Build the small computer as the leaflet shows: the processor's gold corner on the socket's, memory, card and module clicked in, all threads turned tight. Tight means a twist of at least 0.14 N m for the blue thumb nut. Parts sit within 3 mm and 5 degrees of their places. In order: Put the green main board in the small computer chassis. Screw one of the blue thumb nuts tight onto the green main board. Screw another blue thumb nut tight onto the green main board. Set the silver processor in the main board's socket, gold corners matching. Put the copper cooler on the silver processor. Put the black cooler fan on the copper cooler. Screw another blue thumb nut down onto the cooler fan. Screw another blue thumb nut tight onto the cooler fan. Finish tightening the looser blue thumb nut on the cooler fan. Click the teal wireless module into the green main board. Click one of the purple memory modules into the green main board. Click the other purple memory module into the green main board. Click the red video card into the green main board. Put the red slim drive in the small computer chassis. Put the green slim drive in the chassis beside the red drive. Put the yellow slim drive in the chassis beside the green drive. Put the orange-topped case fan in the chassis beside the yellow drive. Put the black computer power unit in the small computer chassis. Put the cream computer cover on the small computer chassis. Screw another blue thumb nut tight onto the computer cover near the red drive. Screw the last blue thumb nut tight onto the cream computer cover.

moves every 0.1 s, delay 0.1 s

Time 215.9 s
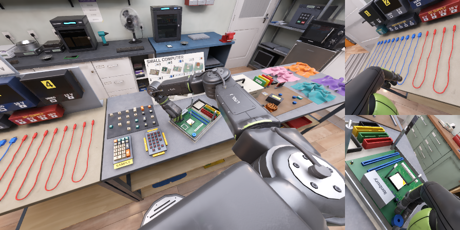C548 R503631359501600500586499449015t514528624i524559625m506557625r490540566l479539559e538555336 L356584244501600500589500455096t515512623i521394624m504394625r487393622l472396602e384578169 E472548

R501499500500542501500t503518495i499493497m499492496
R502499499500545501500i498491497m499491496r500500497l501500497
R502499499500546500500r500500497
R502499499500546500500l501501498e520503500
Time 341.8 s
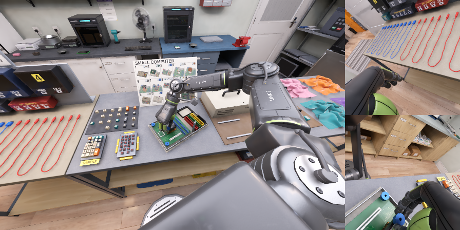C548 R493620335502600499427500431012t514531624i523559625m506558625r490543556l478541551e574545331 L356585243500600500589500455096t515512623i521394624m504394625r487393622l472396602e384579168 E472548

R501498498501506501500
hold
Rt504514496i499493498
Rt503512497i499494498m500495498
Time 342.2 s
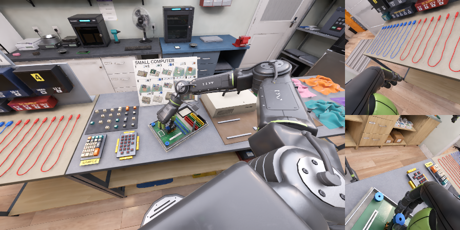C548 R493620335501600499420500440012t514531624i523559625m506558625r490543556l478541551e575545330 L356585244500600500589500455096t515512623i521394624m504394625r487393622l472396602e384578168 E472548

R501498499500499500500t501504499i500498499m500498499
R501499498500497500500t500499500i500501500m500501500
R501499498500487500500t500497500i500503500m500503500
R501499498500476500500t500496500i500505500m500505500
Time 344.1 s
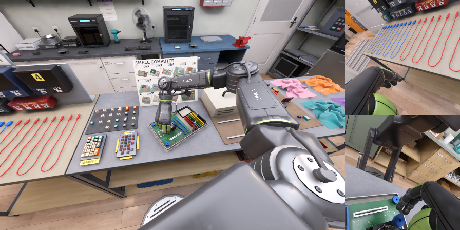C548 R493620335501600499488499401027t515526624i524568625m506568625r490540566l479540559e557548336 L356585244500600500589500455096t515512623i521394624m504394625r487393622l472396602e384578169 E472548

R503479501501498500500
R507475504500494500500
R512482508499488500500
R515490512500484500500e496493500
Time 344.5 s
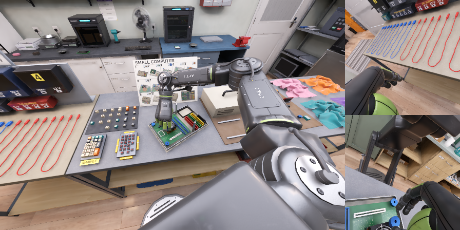C548 R495612336501600500495500400027t515526624i524568625m506568625r490540566l479540559e558544336 L356585244500600500589500455096t515512623i521394624m504394625r487393622l472396602e384578169 E472548

R517493513500483500500e496493500
R518494513500482500500
R518494513500482500500
R517494513500482500500
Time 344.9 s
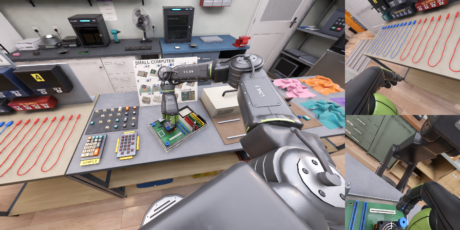C548 R502610342500600500522500402027t515526624i524568625m506568625r490540566l479540559e557542336 L356585244500600500589500455096t515512623i521394624m504394625r487393622l472396602e385579169 E472548

R517494512500482499500
R517495512500482499500
R517495513500483500500
R517496513501483500500e501494499
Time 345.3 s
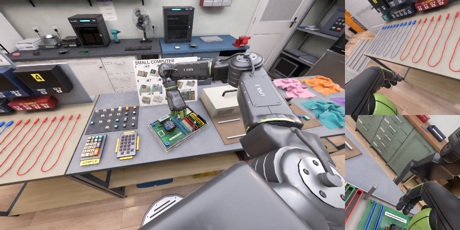C548 R509608348500600499548499412027t515526624i524568625m506568625r490540566l479540559e556541336 L356585244500600500589500455096t515512623i521394624m504394625r487393622l472396602e385579169 E472548

R518497512501482500500e499489499
R518497512500482499500e498489499
R517497512500483499500
R517498513500483500500
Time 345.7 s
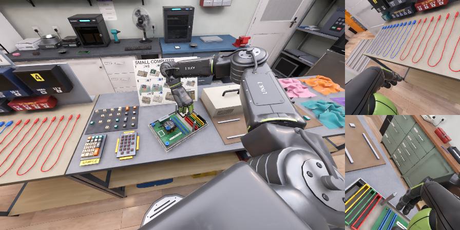C548 R516606354501600499569499428027t515526624i524568625m506568625r490540566l479540559e557537335 L356585244500600500589500455096t515512623i521394624m504394625r487393622l472396602e384578169 E472548

R518499513500482500500
R518498512501482500500
R517498512501483500500
R514498510500485500500
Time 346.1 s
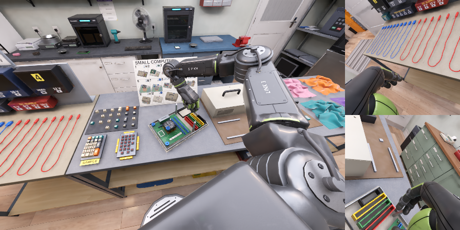C548 R524606360500600500586500450027t515526624i524568625m506568625r490540566l479540559e561536334 L356585244500600500589500455096t515512623i521394624m504394625r487393622l472396602e384578169 E472548

R511499508500489500500
R507499505500493500500
hold
hold
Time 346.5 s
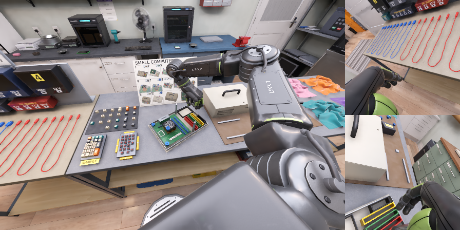C548 R527606363500600499593500463027t515526624i524568625m506568625r490540566l479540559e562536334 L356585244500600500589500455096t515512623i521394624m504394625r487393622l472396602e384578169 E472548

hold
B500497497
B498488490
R503500500 B495476480
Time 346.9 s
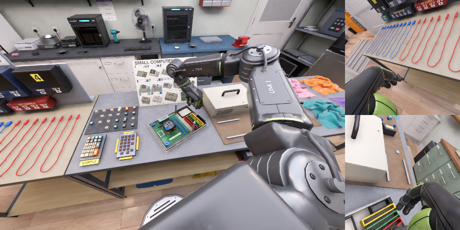C548 R528605363501600499593499463027t515526624i524568625m506568625r490540566l479540559e564536334 L357586244501600500589499455096t515512623i521394624m504394625r487393622l472396602e386579169 E472548

B493465469
B491455460
B489447455
B488443451
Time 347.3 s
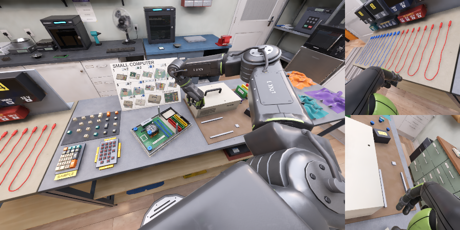C548 R529606363500600499593499463027t515526624i524568625m506568625r490540566l479540559e564536334 L357585244500600500589500455096t515512623i521394624m504394625r487393622l472396602e385578169 E472548

B488443450
B488445452
B490451457
B492458463
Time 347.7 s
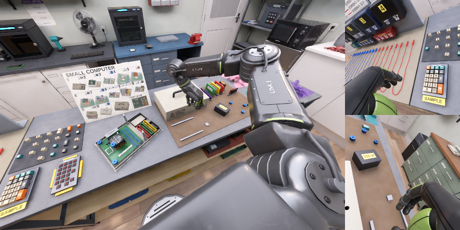C548 R527606363500600499593500463027t515526624i524568625m506568625r490540566l479540559e561536333 L356585243500600500589500455096t515512623i521394624m504394625r487393622l472396602e383579168 E472548

B493467471
B495478481
B498491492
hold
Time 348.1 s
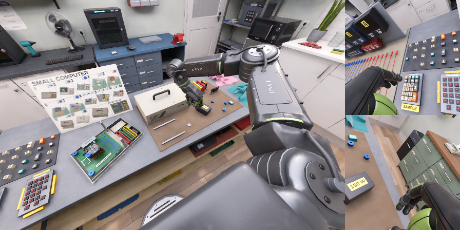C548 R526606362500600499593500463027t515526624i524568625m506568625r490540566l479540559e560536333 L355584243500600500589500455096t515512623i521394624m504394625r487393622l472396602e382579168 E472548

hold
hold
hold
hold
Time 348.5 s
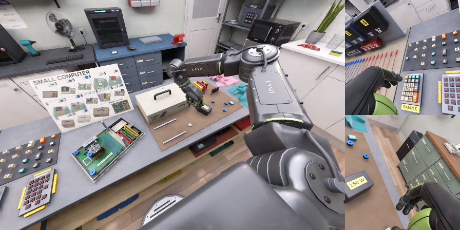C548 R528606363500600499593499463027t515526624i524568625m506568625r490540566l479540559e563536334 L356585244501600500589499455096t515512623i521394624m504394625r487393622l472396602e385578169 E472548

hold
hold
hold
R505500503500494500500t500496500i500504500m500504500
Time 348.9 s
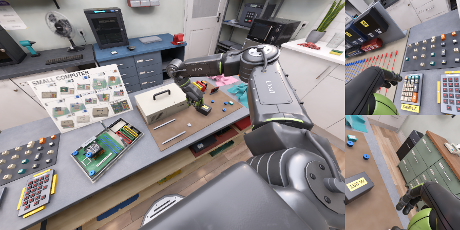C548 R527606363500600499593499463027t515526624i524568625m506568625r490540566l479540559e562536334 L356585244500600500589500455096t515512623i521394624m504394625r487393622l472396602e384578169 E472548

R512502508500488500500
R517504511500485500500
R518504513500483500500
R518504514501482500500i500501500
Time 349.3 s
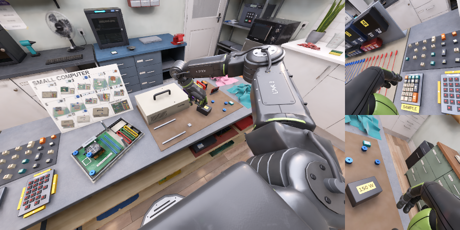C548 R534607368500600499599499484035t515522624i524572625m506572625r490540566l479540559e567536333 L356585244500600500589500455096t515512623i521394624m504394625r487393622l472396602e384579169 E472548

R517504513501481500500
R518504513500481500500
R518504513500482500500
R518504513500482500500
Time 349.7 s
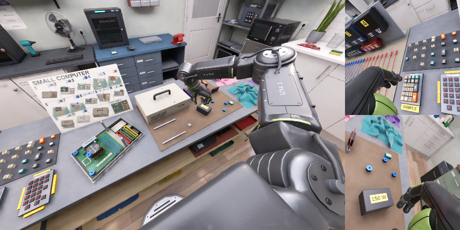C548 R541610374501600499599500512035t515522624i524572625m506572625r490540566l479540559e574536330 L356585244500600500589500455096t515512623i521394624m504394625r487393622l472396602e384579169 E472548

R517504513501481501500
R517504513501482501500
R518504513500482500500
R518504513500482500500e520507490
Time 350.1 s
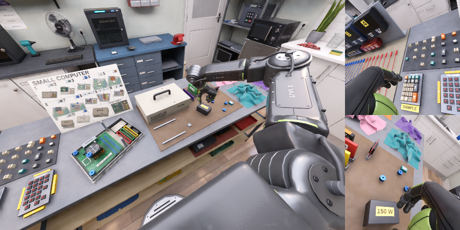C548 R548612380500600499592500540035t515522624i524572625m506572625r490540566l479540559e582537327 L356585244500600500589500455096t515512623i521394624m504394625r487393622l472396602e384578169 E472548

R517504513501482500500e521510489
R517504513501482500500e520513489
R518504513501481500500e521511487
R518504513501482500500
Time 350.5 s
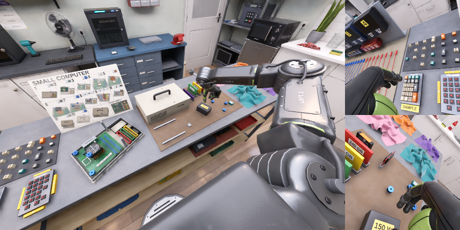C548 R556614386500600499577500564035t515522624i524572625m506572625r490540566l479540559e591542322 L356585244500600500589500455096t515512623i521394624m504394625r487393622l472396602e384578169 E472548

R517504513500482500500
R517504513500482500500
R518504513501482501500
R518504512501482501500
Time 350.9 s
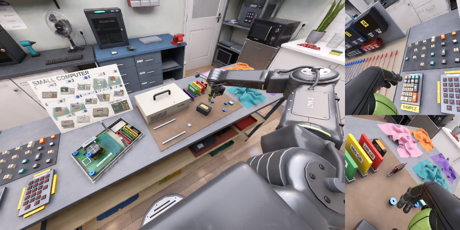C548 R563617393500600499556501583035t515522624i524572625m506572625r490540566l479540559e597545317 L356585244500600500589500455096t515512623i521394624m504394625r487393622l472396602e384578169 E472548

R517504512501482500500
R517503513500482500500
R517503513500482500500
R517503513501481500500
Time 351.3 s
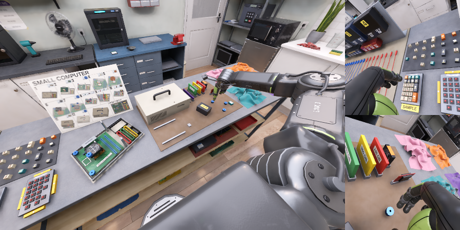C548 R571619399500600499530501595035t515522624i524572625m506572625r490540566l479540559e601546313 L356585244500600500589500455096t515512623i521394624m504394625r487393622l472396602e384578169 E472548

R517504512501481500500
R516505512500482501500
R515507512500483500500
R506512508501489500500
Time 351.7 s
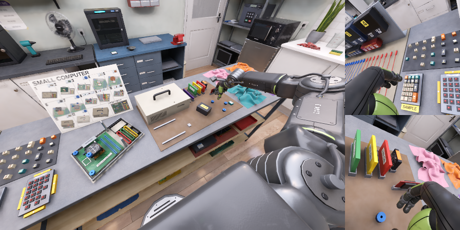C548 R578622404500600498503502600035t515522624i524572625m506572625r490540566l479540559e601548313 L356585244500600500589500455096t515512623i521394624m504394625r487393622l472396602e384578169 E472548

R498517503501495500500
R497512500
hold
hold
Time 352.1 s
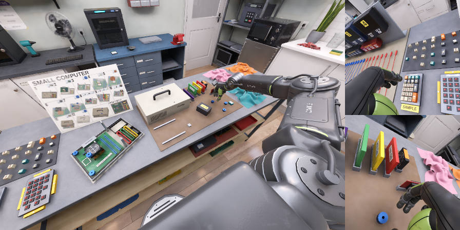C548 R577627406500600499499501600035t515522624i524572625m506572625r490540566l479540559e599549315 L356585244500600500589500455096t515512623i521394624m504394625r487393622l472396602e384578168 E472548

hold
hold
R490508498500499500500
R481516498
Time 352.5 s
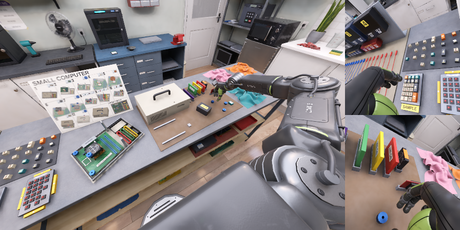C548 R576628406500600499498501600035t515522624i524572625m506572625r490540566l479540559e598549316 L356585244500600500589500455096t515512623i521394624m504394625r487393622l472396602e384578169 E472548

R485518498
R494514499
R500507499
hold
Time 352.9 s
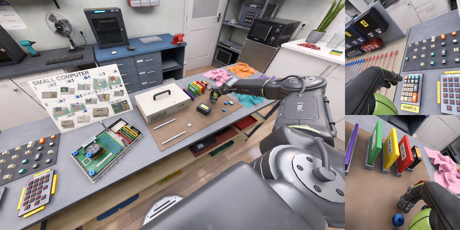C548 R572635405500600499498501600035t515522624i524572625m506572625r490540566l479540559e596551318 L356585244500600500589500455096t515512623i521394624m504394625r487393622l472396602e384578168 E472548

hold
hold
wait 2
Rt500505500i500496500m500495500
hold
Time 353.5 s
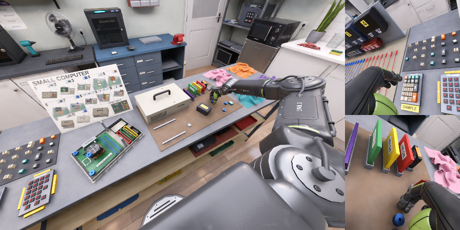C548 R572635405500600499498501600035t515522624i524572625m506572625r490540566l479540559e596551318 L356585244500600500589500455096t515512623i521394624m504394625r487393622l472396602e384578169 E472548

Ri500496500m500495500
Rt500504500i500496500m500495500
Ri500496500m500495500
Rt500504500i500496500m500495500
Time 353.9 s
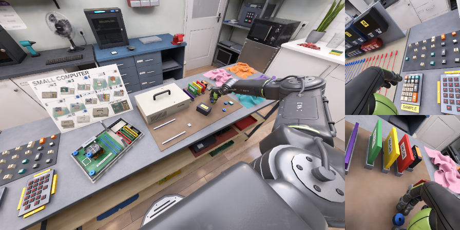C548 R572635405500600499498501600023t515528624i524567625m506565625r490540566l479540559e596551318 L356585244500600500589500455096t515512623i521394624m504394625r487393622l472396602e384578169 E472548

Rt500504500i500495500m500495500
Rt500504500i500496500m500495500
Rt500501500i500495500m500495500
Rt500503499i499499500m500498499
